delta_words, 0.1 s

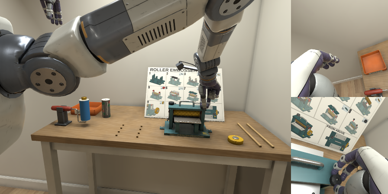R 252 207 700, 0 100 0, 51 0 86, 11, tips 8 31 122, 27 58 125, 3 57 124, -10 41 58, -21 40 52. L -376 -141 759, 0 100 0, 16 0 -99, 96, tips 15 12 123, 21 -106 124, 4 -106 125, -13 -107 122, -28 -104 102. Base. Camera 335, 0 24 97, 100 -1 0

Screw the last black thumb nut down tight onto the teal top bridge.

R away 1 cw 7 close 11t513533485i494483492m502484492r500501499l500501499 L right 1 away 1 B500500500
